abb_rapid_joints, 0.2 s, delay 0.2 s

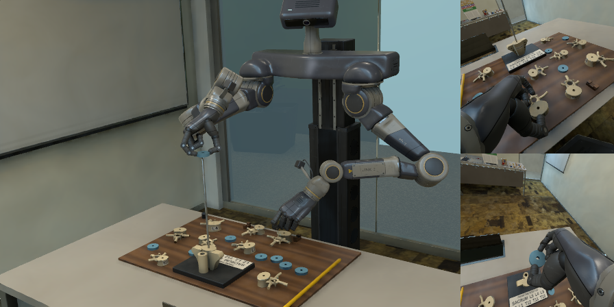R joints 3 83 -55 72 30 -97 91, 636 7 356, 24 35 -91, 82 -57 0, 18, tips 17 23 107, 17 68 108, 6 45 63, -10 43 56, -22 42 51. L joints 88 45 -132 122 20 -46 54, 340 64 53, -8 -41 -91, -98 21 -1, 29, tips 16 -16 107, 16 -78 108, 6 -44 74, -10 -40 66, -21 -40 59. Torso joints 556. Base. Camera 1765 1023 780, -75 -61 -27, -62 78 -6
T_ROB_R: MoveAbsJ [3.4,82.8,-54.6,72.3,30.0,-97.4,90.5], vmax, fine, tool0;
T_ROB_R: g_MoveTo 18.0;
T_ROB_R: Set_thumb [17.1,23.1,107.2];
T_ROB_R: Set_index [17.0,67.6,108.4];
T_ROB_R: Set_middle [6.2,44.6,62.8];
T_ROB_R: Set_ring [-10.4,43.3,55.6];
T_ROB_R: Set_little [-22.0,41.9,50.5];
T_ROB_L: MoveAbsJ [88.0,44.9,-131.8,121.7,20.4,-45.6,53.8], vmax, fine, tool0;
T_ROB_L: g_MoveTo 29.5;
T_ROB_L: Set_thumb [16.4,-16.1,106.8];
T_ROB_L: Set_index [15.9,-77.5,107.6];
T_ROB_L: Set_middle [6.1,-43.6,74.0];
T_ROB_L: Set_ring [-10.2,-40.2,65.7];
T_ROB_L: Set_little [-21.4,-39.5,59.3];
Set_torso [556.3];
Set_base [0.0,0.0,0.0];

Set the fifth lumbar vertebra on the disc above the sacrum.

T_ROB_R: MoveAbsJ [4.0,81.4,-55.0,73.0,29.3,-96.6,90.7], vmax, fine, tool0;
T_ROB_R: g_MoveTo 2.6;
T_ROB_R: Set_thumb [16.8,27.6,105.0];
T_ROB_R: Set_index [18.1,59.5,105.3];
T_ROB_R: Set_middle [6.2,44.6,62.7];
T_ROB_R: Set_ring [-10.1,42.8,55.7];
T_ROB_R: Set_little [-21.4,41.4,50.9];
T_ROB_L: MoveAbsJ [90.0,43.3,-135.1,118.3,17.1,-42.6,54.9], vmax, fine, tool0;
T_ROB_L: Set_thumb [16.3,-15.8,106.5];
T_ROB_L: Set_index [15.7,-77.3,107.6];
T_ROB_L: Set_middle [6.1,-43.6,74.1];
T_ROB_L: Set_ring [-10.3,-40.1,65.6];
T_ROB_L: Set_little [-21.1,-39.6,59.4];
Set_base [-0.2,-0.2,0.0];
